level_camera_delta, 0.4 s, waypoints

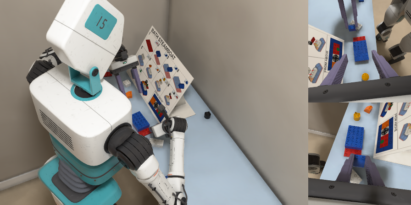R 36 1360 1079, -32 77 56, 86 -1 50, 31. L -70 1278 1211, 29 83 -48, -86 0 -52, 69. Base. Camera 1433, 2 74 67, 100 -2 0

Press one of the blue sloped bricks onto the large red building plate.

R489501503500499500469 L500500500
